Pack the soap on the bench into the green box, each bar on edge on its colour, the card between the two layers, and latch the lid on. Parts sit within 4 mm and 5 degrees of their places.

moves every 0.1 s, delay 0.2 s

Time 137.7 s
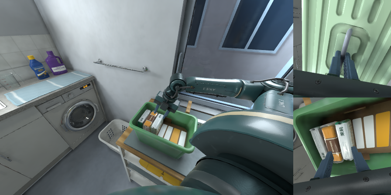C536 R516599344475596513587528459043e603546317 L350581221479597514580525446009e392551149

B503503476
B505504463
B506505452
B507506442
B507507435
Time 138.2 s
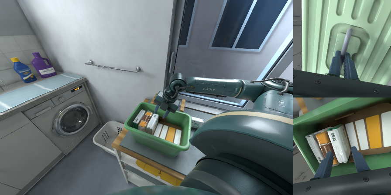C536 R516599344476596513587528459043e602546318 L350581221479597514580525446009e394551147

B508508430
B509508427
B509508426
B509507427
B508507431
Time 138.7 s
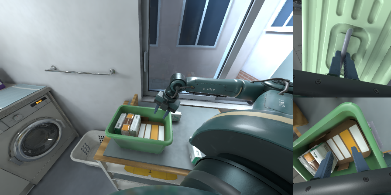C536 R516599344475596513587528459043e601546320 L350581221479597514580525446009e395551146

R500500500 B507506437
B507506445
B506505454
B504504464
B502502476
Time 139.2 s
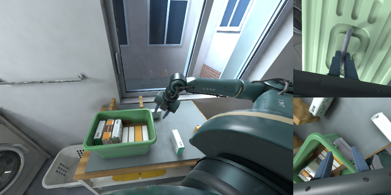C536 R516599344475596513587528459043e602546318 L350581221479597514580525446009e394551147

B501501489
hold
hold
hold
hold
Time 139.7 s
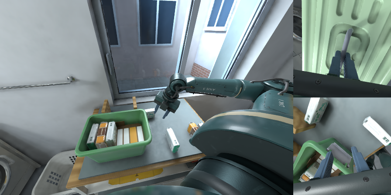C536 R516599344475596513587528459043e603546317 L350581221479597514580525446009e392551149

R508507496499492497506
R516514492497483493500
R522519490496478491500
R526521490497475489500
R527522490498474488500
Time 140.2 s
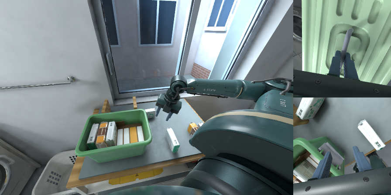C536 R521603342481598507594521474049e604545316 L350581221479597514580525446009e392551149

R525521491499474489500
R521516493500480491500
R514510495501486494500
R507505497500493497500
R503502499
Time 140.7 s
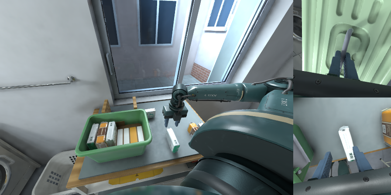C536 R534614337499600500599501517049e605544314 L350581221479597514580525446009e392551149

hold
hold
R503510496
R505520491501499500500
R505523491
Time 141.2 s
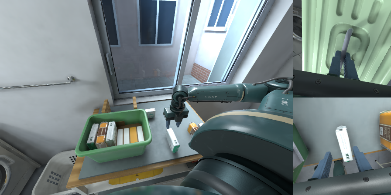C536 R535615337500600500598500521049e605544314 L350581221479597514580525446009e392551149

R505522493
R503520496
R502518498
R501517499
R500515499
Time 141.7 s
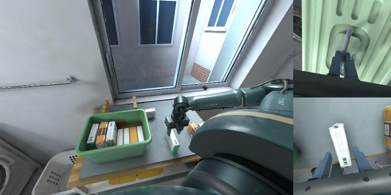C536 R537627333500600501598500522049e606544314 L350581221479597514580525446009e392551149

R500509500
hold
hold
R500500500500500500460
R500500500500500500460
R500500500500500500460
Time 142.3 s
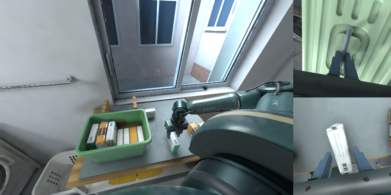C536 R538632333500600501598500522049e605547315 L350581221479597514580525446009e392551149

R500500500500500500464
hold
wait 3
R500481500
R500461501
R498447501
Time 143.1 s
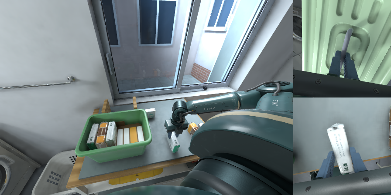C536 R538632333500600501598500522036e605547315 L350581221479597514580525446009e392551149

R495440500
R487439500
R478443500
R468448500500500501500
R461453500e461532540
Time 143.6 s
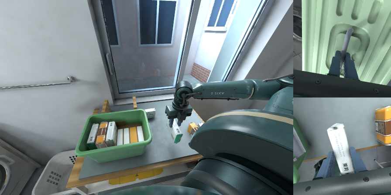C536 R535604333500600501598499521036e607540312 L350581221479597514580525446009e392551149

R452465499500500501500e448529545
R443475499500500502500e438515544
R438487498e439499537
R438496498500500502500e446486527
R437500498e447478521
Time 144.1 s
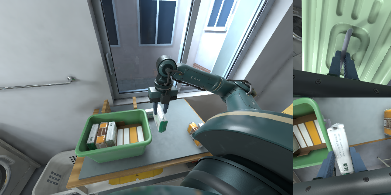C536 R512582332499600502598500521036e583554332 L350581221479597514580525446009e392551149

R438502499499500502500e448481516
R437504499499500502500e445491511
R441504499500500503500
R452503499
R466503499
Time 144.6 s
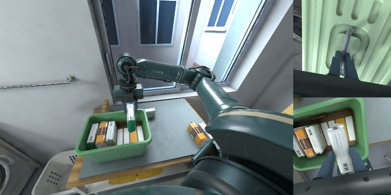C536 R478581331498600501598502521036e552545342 L350581221479597514580525446009e392551149

R482501500
hold
hold
hold
R502516499499500502500
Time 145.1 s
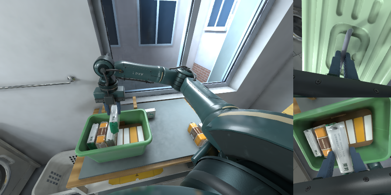C536 R462583330496600502598503522036e537546342 L350581221479597514580525446009e392551149

R504533499499500504500
R505541500499500503500
R502540500
R499536500
R498529499
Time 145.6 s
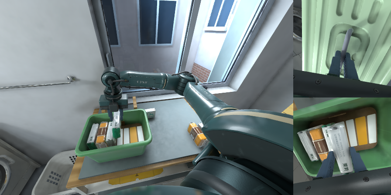C536 R463595330492600501597508522036e542552342 L350581221479597514580525446009e392551149

R498521499
R497514499
R497507499
R498501499
hold
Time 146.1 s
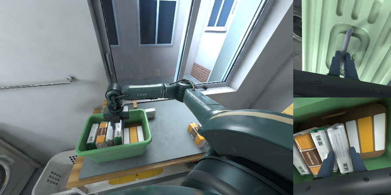C536 R462610330492600500597507522036e541559341 L350581221479597514580525446009e392551149

hold
hold
R500500500500500500510
R500500500500500500506
hold
hold
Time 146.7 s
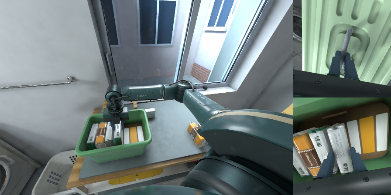C536 R462611330492600500597508522036e541559341 L350581221479597514580525446009e392551149

hold
hold
R502499502500501500500
R509489511500508499500
R516480523500516499500
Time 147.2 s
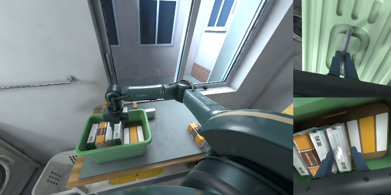C536 R462610330492600500597508522042e541559341 L350581221479597514580525446009e392551149

R524481535500524499500
R531488543500531498507
R533493545500533498500
R533495545500532498500
R533496546499533498500e518492498
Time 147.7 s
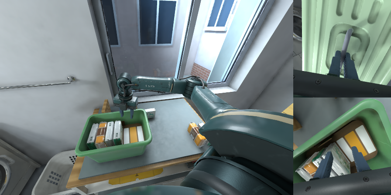C536 R473602347494600503598506480048e551555342 L350581221479597514580525446009e392551149

R533499546499533497500
R533504545499533498500
R532510545499533498500
R532519545499532498500
R530525542499530499500
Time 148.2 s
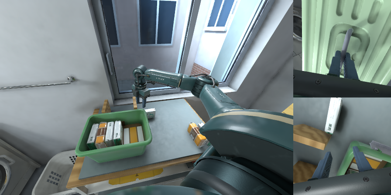C536 R491603373500600503567503426049e561553341 L350581221479597514580525446009e392551149

R525525533499524499500
R516520522500516499500
R507512511500508500500
R501503503
hold
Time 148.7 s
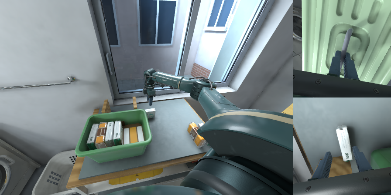C536 R504614391502600501528500404049e560556340 L350581221479597514580525446009e392551149

hold
hold
R496510496
R492520492
R492523492
R494521494
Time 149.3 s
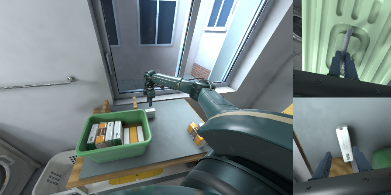C536 R502617390502600501528500404049e559557340 L350581221479597514580525446009e392551149

R497520495
R498518497
R499516499
R500514500
R500509500
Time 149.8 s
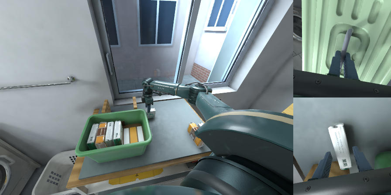C536 R500628387501600501528500404049e558562340 L350581221479597514580525446009e392551149

R500503500
hold
R501499500500500500460
R500500500500500500460
R500500500500500500460
R500500500500500500462
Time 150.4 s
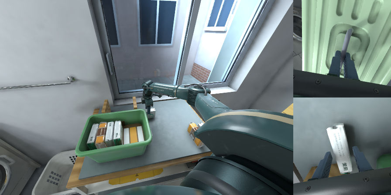C536 R500631387501600501528500404047e557564339 L350581221479597514580525446009e392551149

hold
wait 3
R500481500
R500460500
R499443501
R499438500
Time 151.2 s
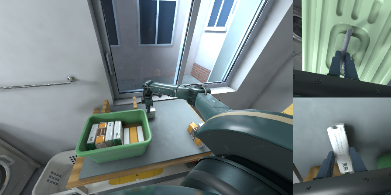C536 R500629387502600501528500404036e558563339 L350581221479597514580525446009e392551149

R499436499500499500500
R498437497500497500500
R494442490500492500500
R489450481501485501500e501480501
R484468470501477501500e503485500
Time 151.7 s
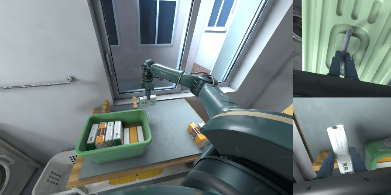C536 R500596387502600501529500404036e559551341 L350581221479597514580525446009e392551149

R480482463501470500500e500494500
R478493460501468500500e499500500
R477497459500467501500
R478499458500468501500
R478500459500468501500
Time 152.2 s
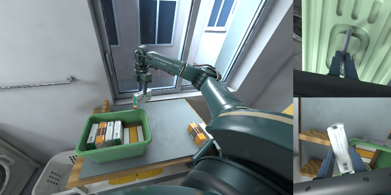C536 R491580370501600504569502427036e559545341 L350581221479597514580525446009e392551149

R477501459500467502500
R477503459500468502500
R478504459500468501500
R479503461500470501500
R483502468499476501500
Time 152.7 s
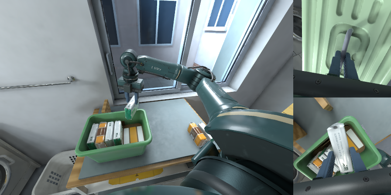C536 R479581347497600503598503482036e554546342 L350581221479597514580525446009e392551149

R488502478499483501500
R494501489500491501500
R499499497
R501499500500500500500
hold
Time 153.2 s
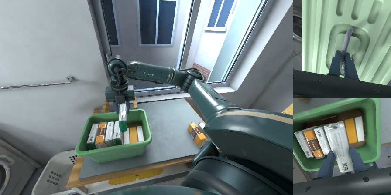C536 R472583332496600501598504522036e547548343 L350581221479597514580525446009e392551149

R500502500
R500516500
R501531500
R501539500
R500540500
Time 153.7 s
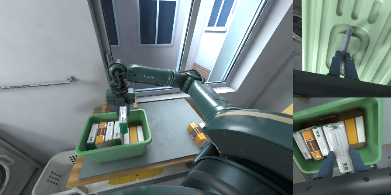C536 R472588332496600501598504522036e547549343 L350581221479597514580525446009e392551149

R500535500
R500528500
R499520499
R498514499
R498506499
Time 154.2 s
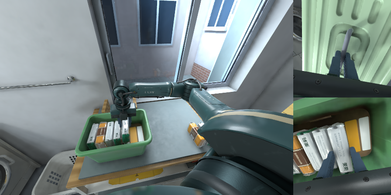C536 R472607332496600501597504522036e549558341 L350581221479597514580525446009e392551149

hold
R500499500
hold
R500500500500500500510
R500500500500500500506
hold
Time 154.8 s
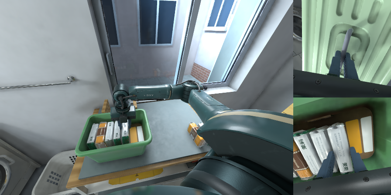C536 R471610331496600501597504522036e549560341 L350581221479597514580525446009e392551149

hold
R502498500
R512487501
R525478503e523485500
R541479506500500499500
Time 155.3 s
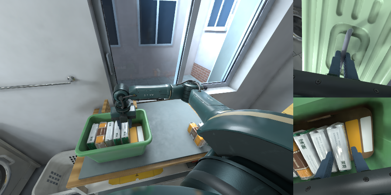C536 R472609332496600501597504522042e549560341 L350581221479597514580525446009e392551149

R554486508500499499507
R560493509500499499500
R561498509
R560501509500500498500
R559503509
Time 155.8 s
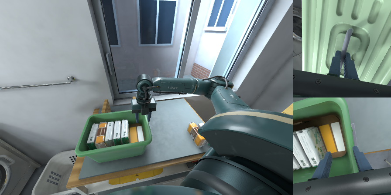C536 R498601336497600501597503523049e572553337 L350581221479597514580525446009e392551149

R560505509
R560508509500499499500
R560510509500499498500
R559511509
R559512509500500499500
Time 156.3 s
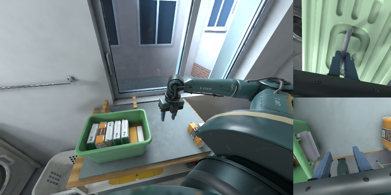C536 R531604341498600500597502524049e601546318 L350581221479597514580525446009e392551149

R559513509e521487463
R558513509500499499500e515489468
R555512509e511489473
R544509506500500498500
R530506505
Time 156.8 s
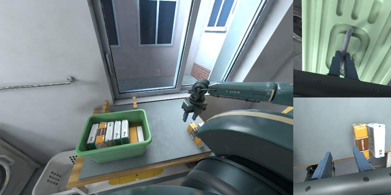C536 R563612347499600499597501524049e615537298 L350581221479597514580525446009e392551149

R516504502
hold
hold
hold
hold
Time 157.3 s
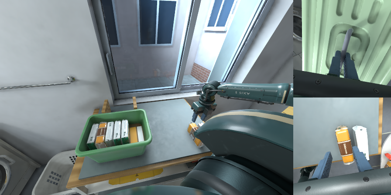C536 R574615348501600499597500524049e617535292 L350581221479597514580525446009e392551149

R503510494500500500503
R506519489
R506523488
R504522491
R503520494
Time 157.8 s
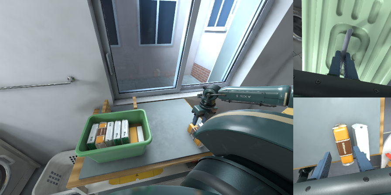C536 R576620345501600499597499524052e617534291 L350581221479597514580525446009e392551149

R502519497501501500500
R501517499
R500515499500500500500
R500509499
hold
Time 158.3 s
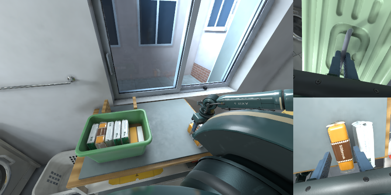C536 R577631343501600500597500523052e617534293 L350581221479597514580525446009e392551149

hold
R500500501500500500460
R500500501500500500460
R500500500500500500460
R500499500500500500490
R500499500500500500490
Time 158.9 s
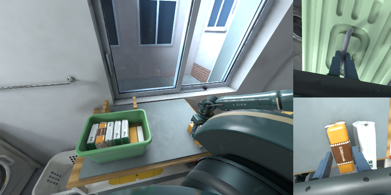C536 R577632343501600499597500524044e616535294 L350581221479597514580525446009e392551149

R500499500500500500490
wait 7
R500498500
hold
hold
R500481500e504499489
R499461501
R494449500
R487445499
R471451498
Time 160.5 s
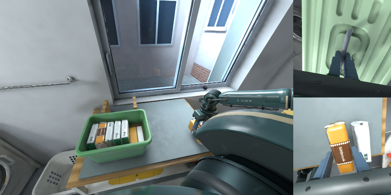C536 R577621343501600499597500523044e617534290 L350581221479597514580525446009e392551149

R456462496e497508514
R448472496500500501500e493513526
R444475496e488516536
R444477496
R444477496500500501500
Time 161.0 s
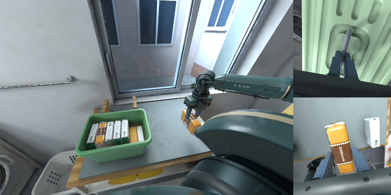C536 R556599341501600500597499523044e616535293 L350581221479597514580525446009e392551149

R443478495
R443479495500501501500
R442482496500501502500
R442485496
R442489495
